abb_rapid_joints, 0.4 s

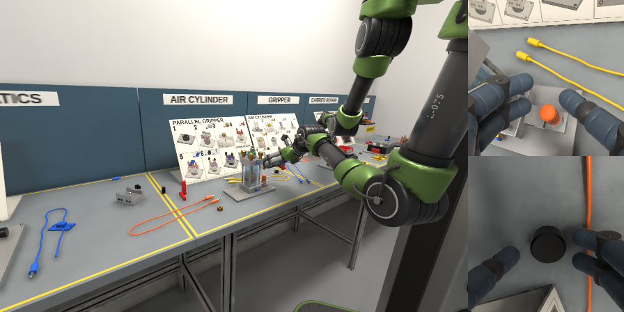R joints 86 29 67 22 -62 144, 157 -838 30, 0 0 -100, -57 82 1, 44, tips 0 -31 146, 12 30 147, -12 30 147. L joints -63 2 104 0 -59 96, 407 -226 100, 80 -17 -58, -44 -82 -37, 22, tips 0 20 146, 12 -19 147, -12 -19 147. Torso joints 648. Base. Camera 331 616 388, 25 -93 -29, -96 -26 3
T_ROB_R: MoveAbsJ [86.3,28.9,66.6,22.1,-61.9,144.3], vmax, fine, tool0;
T_ROB_R: g_MoveTo 43.8;
T_ROB_R: Set_thumb [0.0,-31.1,145.8];
T_ROB_R: Set_index [11.5,30.1,146.9];
T_ROB_R: Set_middle [-11.5,29.6,146.9];
T_ROB_L: MoveAbsJ [-62.8,2.4,103.7,0.5,-59.2,96.2], vmax, fine, tool0;
T_ROB_L: g_MoveTo 21.7;
T_ROB_L: Set_thumb [0.0,19.8,145.5];
T_ROB_L: Set_index [11.5,-18.9,146.7];
T_ROB_L: Set_middle [-11.5,-19.2,146.7];
Set_torso [648.2];
Set_base [0.0,0.0,0.0];

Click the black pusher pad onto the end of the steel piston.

T_ROB_R: MoveAbsJ [86.3,28.9,64.4,22.6,-59.9,143.3], vmax, fine, tool0;
T_ROB_R: Set_thumb [0.0,-31.2,145.7];
T_ROB_R: Set_index [11.5,30.2,146.9];
T_ROB_R: Set_middle [-11.5,29.7,146.8];
T_ROB_L: g_MoveTo 21.8;
T_ROB_L: Set_index [11.5,-18.8,146.1];
T_ROB_L: Set_middle [-11.5,-19.1,146.7];
